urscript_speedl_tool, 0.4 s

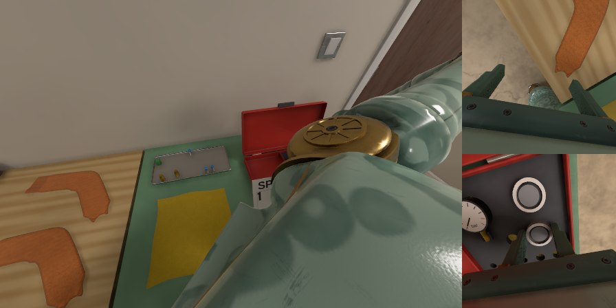R 388 526 429, 0 100 0, 98 0 22, 41. L -464 411 -88, -22 97 14, 54 0 84, 110. Base. Head -57 48. Camera 1360, 0 74 67, 100 0 0

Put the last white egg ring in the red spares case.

speedl(in_tool([0.001, -0.001, 0.001, 0.00, -0.02, 0.00]), a=5) # right
rq_move(125) # right
speedl(in_tool([0.000, 0.000, 0.000, 0.00, 0.00, 0.00]), a=5) # left
rq_move(0) # left
set_base([0.000, 0.000, 0.000])
set_head([0.00, 0.00])
